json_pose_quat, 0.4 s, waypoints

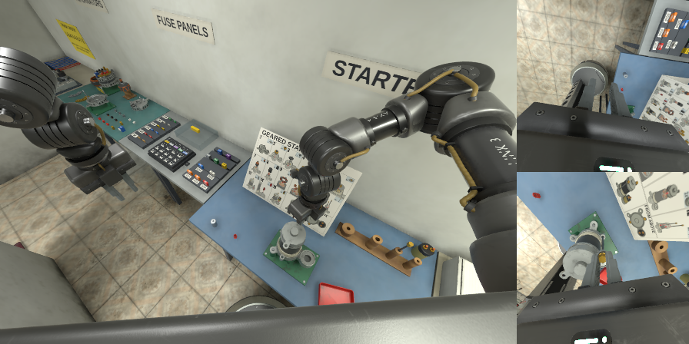R 381 -158 214, -1 0 -100, 55 -84 0, 12. L 420 320 356, 0 0 -100, 72 -69 0, 26. Base. Camera 126 -5 778, 62 -4 -78, -6 -100 0
{"right": {"position": [0.381, -0.158, 0.214], "rotation": [0.000, -0.959, -0.285, 0.003], "gripper": 0.012}, "left": {"position": [0.420, 0.320, 0.356], "rotation": [0.001, 0.920, 0.391, 0.001], "gripper": 0.026}, "base": [0.000, 0.000, 0.000]}

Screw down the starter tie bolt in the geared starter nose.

{"right": {"rotation": [0.000, -0.951, -0.310, 0.004], "gripper": 0.027}, "base": [0.000, 0.000, -0.001]}
